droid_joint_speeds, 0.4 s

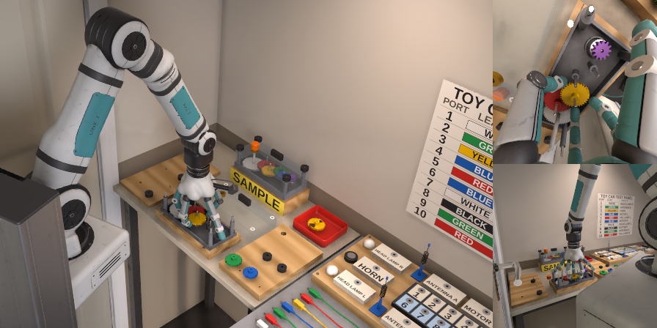R joints 15 25 126 0 29 -152, 463 -106 852, 0 0 -100, -74 68 0, 51, tips 0 -34 147, 109 -35 132, 20 27 147, -20 27 147, -107 -35 135. Torso joints 667. Base. Camera -640 -737 1928, 75 34 -58, 45 -89 7

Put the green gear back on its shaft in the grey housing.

[0.11, -0.35, 0.02, 0.02, 0.34, 0.41, 0.67, 0.000, 0.000, 0.000, 0.000, 0.000, 0.000, 0.000, 0.000, 0.000, 0.000, 0.000, 0.000, -0.003, 0.000, -0.003, 0.000, 0.000, 0.000, 0.000]
